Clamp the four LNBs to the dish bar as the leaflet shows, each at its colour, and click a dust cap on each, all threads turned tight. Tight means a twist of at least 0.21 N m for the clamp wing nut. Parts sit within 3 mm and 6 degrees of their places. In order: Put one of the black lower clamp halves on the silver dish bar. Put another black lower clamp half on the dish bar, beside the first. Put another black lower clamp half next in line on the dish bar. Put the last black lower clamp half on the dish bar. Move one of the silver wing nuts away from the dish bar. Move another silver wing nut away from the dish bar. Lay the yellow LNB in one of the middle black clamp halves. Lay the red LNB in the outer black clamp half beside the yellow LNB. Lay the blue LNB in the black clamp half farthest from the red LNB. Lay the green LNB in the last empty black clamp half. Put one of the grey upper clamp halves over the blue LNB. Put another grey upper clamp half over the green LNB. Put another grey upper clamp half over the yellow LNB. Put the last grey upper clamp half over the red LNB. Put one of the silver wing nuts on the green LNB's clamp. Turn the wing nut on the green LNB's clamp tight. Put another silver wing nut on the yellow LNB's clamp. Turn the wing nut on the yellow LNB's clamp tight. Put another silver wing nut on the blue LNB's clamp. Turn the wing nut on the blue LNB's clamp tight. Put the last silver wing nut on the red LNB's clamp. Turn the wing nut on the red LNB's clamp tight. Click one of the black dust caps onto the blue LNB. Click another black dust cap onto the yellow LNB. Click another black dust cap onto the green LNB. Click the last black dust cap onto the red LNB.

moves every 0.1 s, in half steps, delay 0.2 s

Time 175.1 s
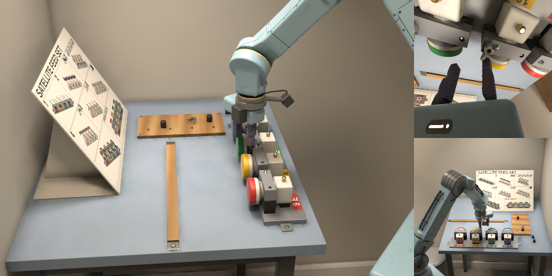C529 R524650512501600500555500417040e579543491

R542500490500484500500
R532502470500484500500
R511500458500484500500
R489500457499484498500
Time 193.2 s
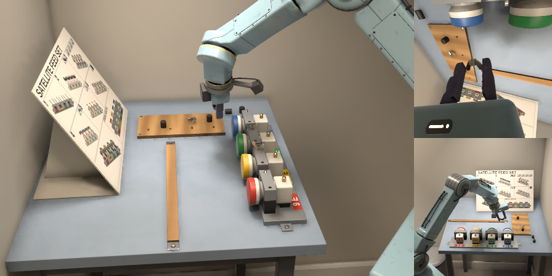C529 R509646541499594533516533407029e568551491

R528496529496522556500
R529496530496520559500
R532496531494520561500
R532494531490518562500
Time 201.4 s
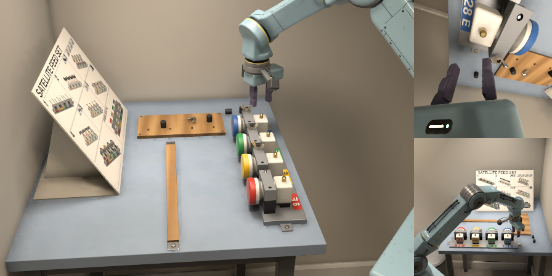C529 R534650561500600500416501446040e583557511

R457502500499508498500
R462502520500508500500
R480500538500508500500
R500500543500508500500
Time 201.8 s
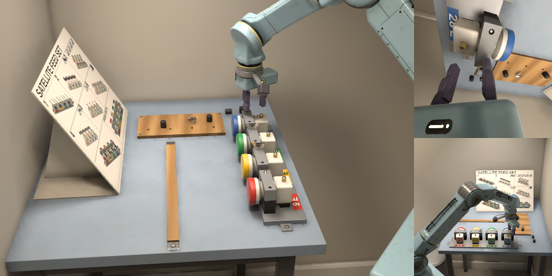C529 R527650556501600500412501452040e578558508

R523500536500508500500
R538500520501510502500
R543500500501510502500
R541500480500508500500
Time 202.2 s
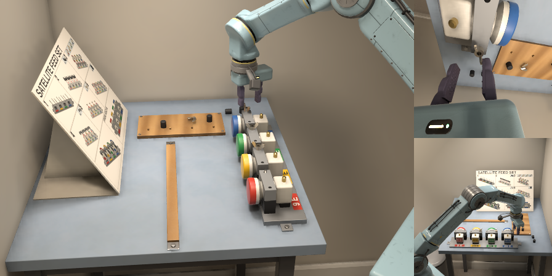C529 R526650563501600500409501458040e577562512

R521500463499508498500
R499500456499508498500
R476500463500508500500
R461500476500508500500
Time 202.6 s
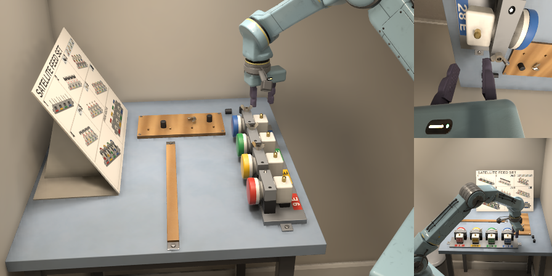C529 R534650560501600500407501464040e581557509

R456500498500508500500
R460500519500508500500
R479502537500508500500
R497502542498508501500
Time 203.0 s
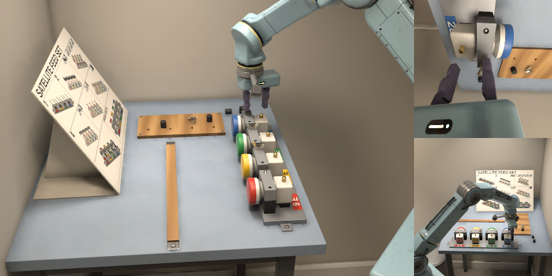C529 R527650556501600501404501471040e577557507

R522500537500510500500
R537500521500508500500e525492513
R544500499501508502500e531476502
R541500480500510500500e525468489
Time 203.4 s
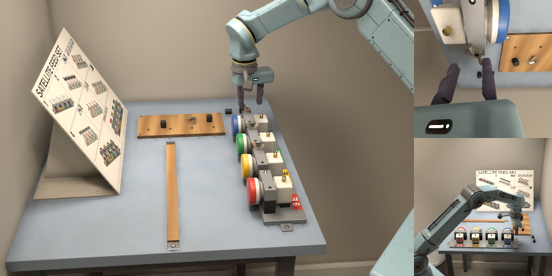C529 R526650563501600500403501477040e575562510

R523500462500510500500
R500500457500508500500
R478500463499508498500
R462500477499506498500
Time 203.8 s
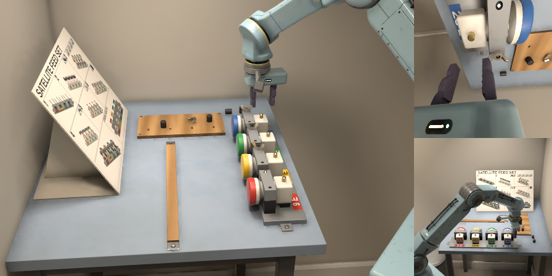C529 R534650560500600500401500484040e580556509

R460500500500504500500
R465500517500506500500
R480504526500526500500
R493506522501548502479
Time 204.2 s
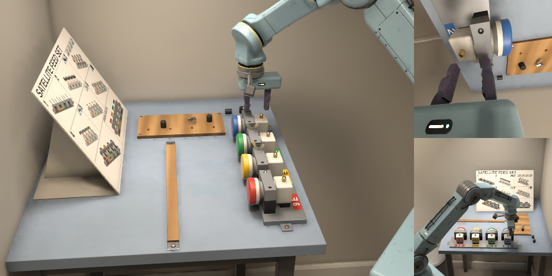C529 R528650556501600500401501489040e576557506

R500506516501564502500
R504502510500576500500
R505500509500586500500
R507500508500596500497
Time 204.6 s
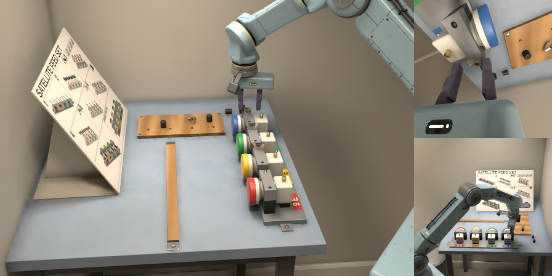C529 R525651560501600501402501521029e572560506

R508500506500606500500
R507500505500612500500
R508500503500614500500
R508500501500608500500e481502482
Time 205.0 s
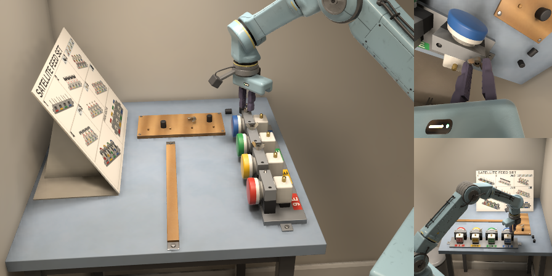C529 R526651562501600501441500581018e568561503

R506500500500568500500
R502500499500524500490
R500500500500506500490
R500500500500502500497
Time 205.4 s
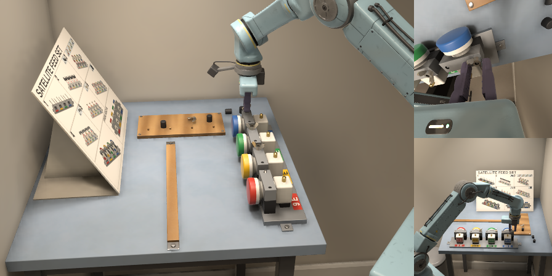C529 R528651562501600500505499600019e564562499

hold
hold
hold
R500500500500494500510
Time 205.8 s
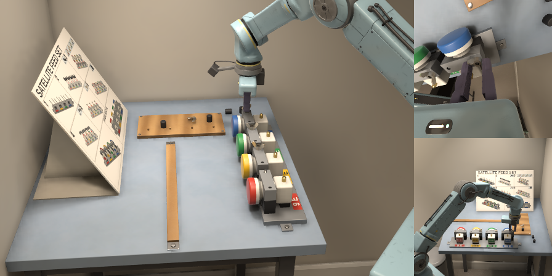C529 R528651562501600500509500600018e564562499

R500498500500486500500
R500498500500490500500
R499500498500496500500
hold
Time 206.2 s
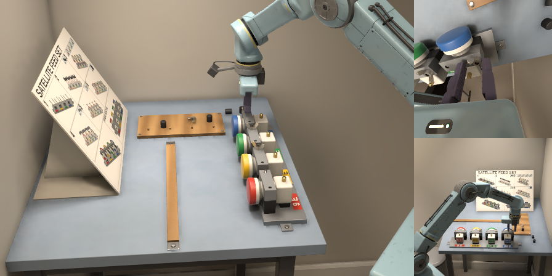C529 R528651562501600500504500600028e564561500

hold
R497482503501504502500
R488468505505510503500
R464472513516532512500
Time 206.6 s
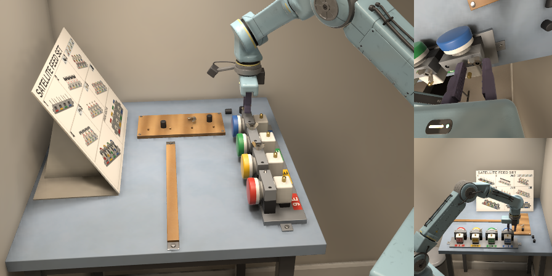C529 R528650562501600500502500600028e564561500

R439490524525556523500
R423496530529568533500
R418500531528572539500
R418510531525570544500
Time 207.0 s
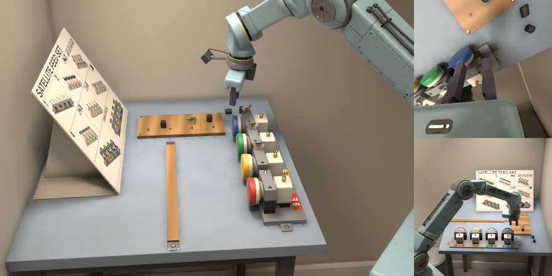C529 R518646566491598516533488594028e561560495

R420524530524566548500
R437554525517552541500e450556482
R455578521511534531500e452570494
R472568519506516516500e468560506
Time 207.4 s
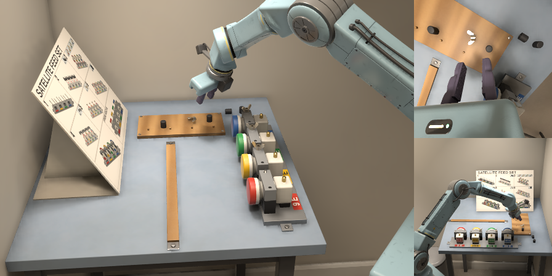C529 R501649573475587542578492563028e551566488

R485544516504506507500e483542514
R495522510
R498508504
hold
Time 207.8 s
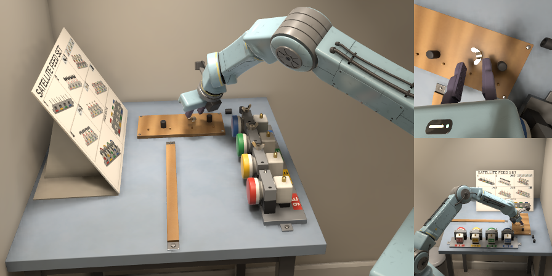C529 R495661576471583548585499553028e544579488

hold
R495514507
R491524514500498500500
R491524514
R491518508
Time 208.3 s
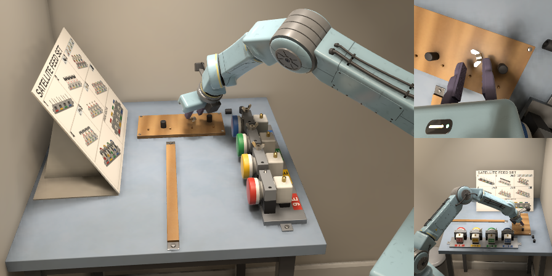C529 R495663577471582549585499553028e544581490

R493510504
hold
hold
R500500500500500500472
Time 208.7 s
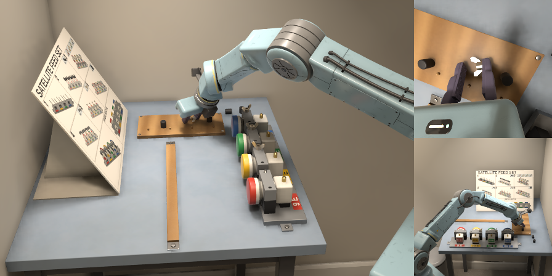C529 R493667579470582548584499554028e543586492

hold
hold
hold
hold
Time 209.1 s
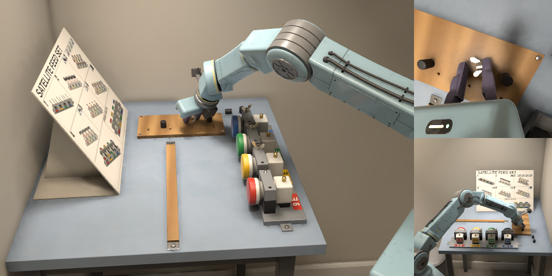C529 R493667579470582548584499554020e543586492

hold
hold
hold
R500488494499498498500
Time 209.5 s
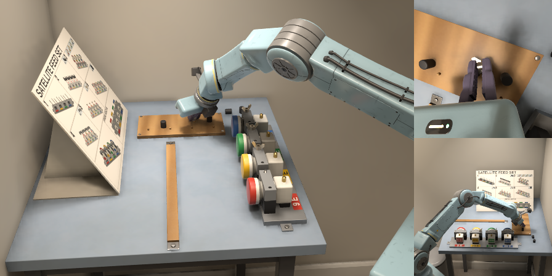C529 R493666579470582549584499554009e543586492

R502474485499494498500
R505476448499482498500
R509492410499468498500
R511500390500462500500
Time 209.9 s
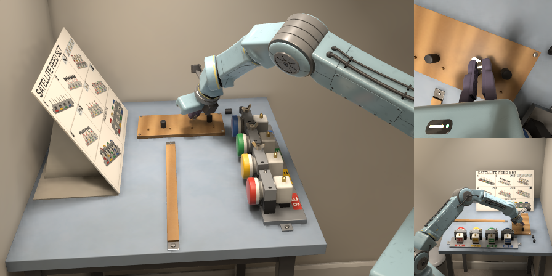C529 R493663576469583547582499557008e544583491

R510504393500462500500e565426520
R509512410500468500500e559454534
R506522437498476501500
R504528465498486501500
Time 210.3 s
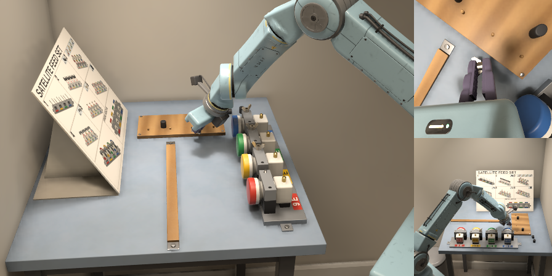C529 R495664554458583537563498577008e555565492

R501526489
R499518496
hold
R500500500
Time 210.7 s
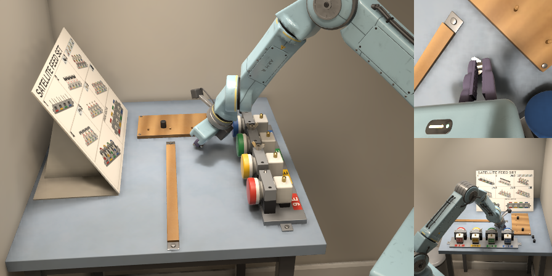C529 R496669547455583533557499582008e562564500

hold
R500500500500500500516
R501500502
R503502503
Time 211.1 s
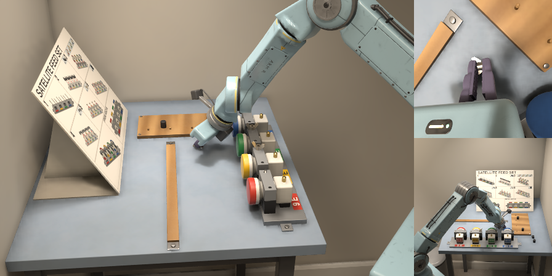C529 R496670547455583533557499582008e562564501

hold
hold
hold
R507482496
R512468492502498499500
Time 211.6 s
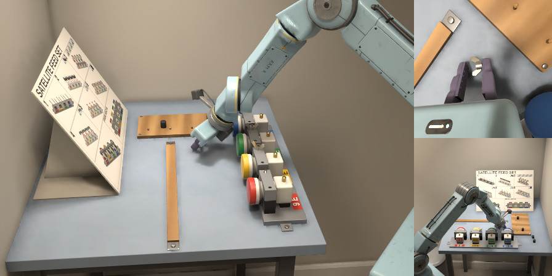C529 R496670547455583532557499582025e563564501

R506474492506488489500
R498486494510478478500
R492490494513474473500e444502427
R496490498513474473517e456508440
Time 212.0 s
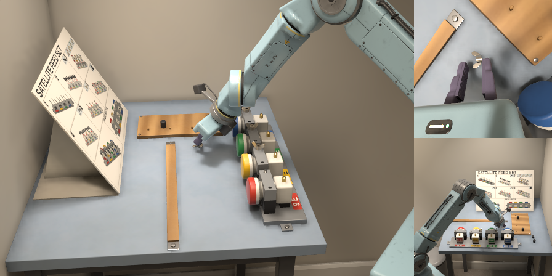C529 R498665546456584533554495584025e562560496

R494494500515464463500
R486496496519446449500
R482494494518434439500
R485494498513432436500
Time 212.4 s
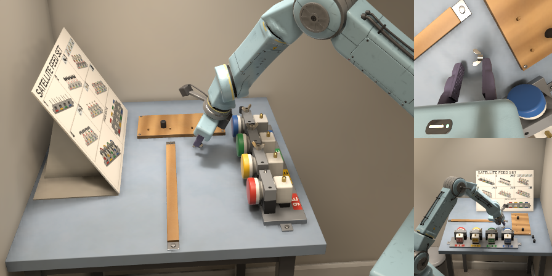C529 R497663546469589532529477593038e551562482

R482494497509430434500
R482494497503428434500
R483496499496430437500
R486498499491434441500
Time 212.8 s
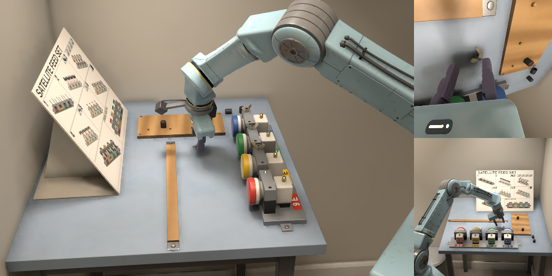C529 R493661545496594533466468588042e541573474

R491510502492452457500
R501526507494476478500
R505526509498490491500
hold
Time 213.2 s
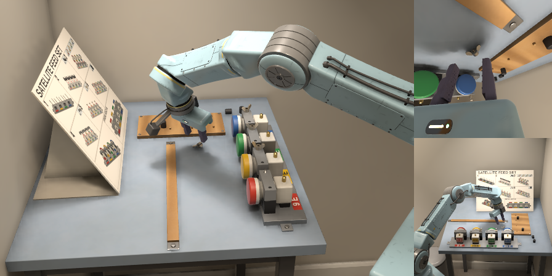C529 R490661544521592532422496562042e536585477

hold
R500500500
hold
R503510503
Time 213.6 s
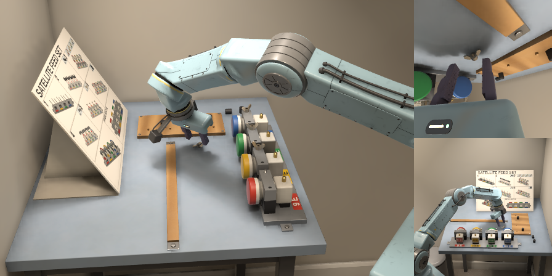C529 R490664546523592532419500558042e536588479

R507522508
R508528509
R508524506
R507514502
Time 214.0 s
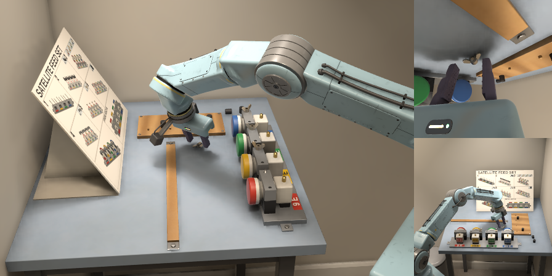C529 R491666546523592532419500559042e536589479

R503506500
hold
R500500500498500501484
hold
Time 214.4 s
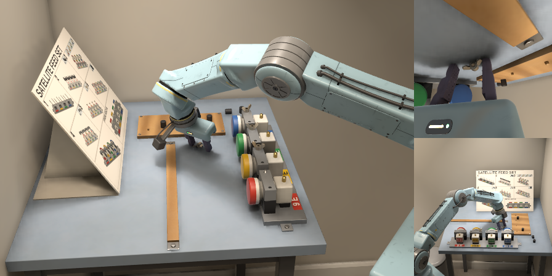C529 R492670547523592532419500558042e535590480

hold
hold
hold
hold
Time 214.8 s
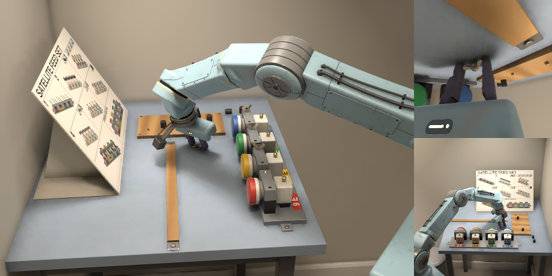C529 R492670547523592532419500558030e536590480

hold
R500500500500500500490
hold
hold
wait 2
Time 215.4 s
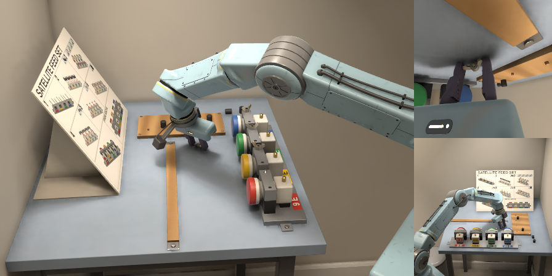C529 R492670547523592532419500558030e536590480

R500480500
R500456497499498498500
R506426489495494494500
R513408478488486486500
R527412452474470473500
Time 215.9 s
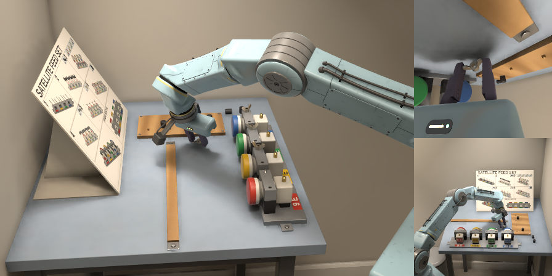C529 R492667547523592532419500558029e536587480

R543434428457456460500
R551466413446448457500
R555488407438446456500
R556498403431444460500
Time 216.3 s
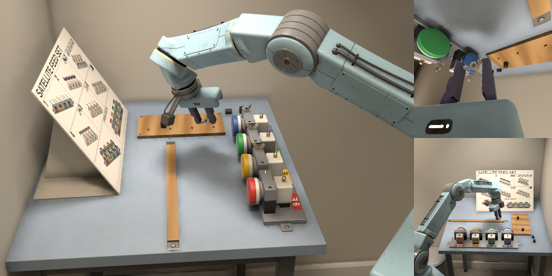C529 R498647537535592520411526537029e540576477

R555498405426446464500
R556496403421448468500
R555496405420454472500
R556496406417458477500
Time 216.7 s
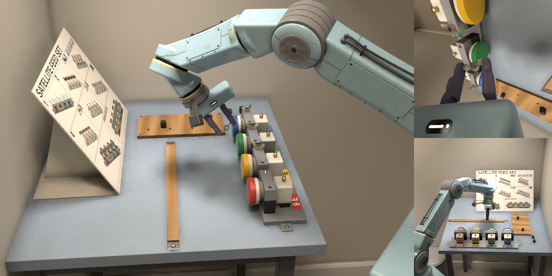C529 R509646519555583498417555486029e542572476

R555496407415462481500
R552494410415466484500
R545496418420472487500
R534506441441484493500
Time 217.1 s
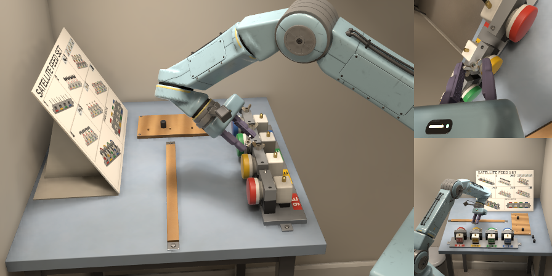C529 R522644496576559473445537425029e543570477

R518518469468492496500
R508516485485496497500
hold
hold
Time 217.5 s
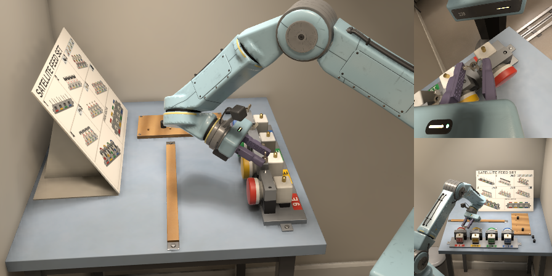C529 R530646483584539462458502409029e544572480

hold
R500508500500500497500
R500514500
R500514500499500498500
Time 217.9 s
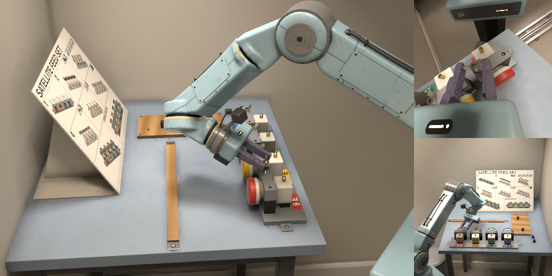C529 R530646483584538462459501409029e543572480

R500510500
R500508500
R500508500
R500504500
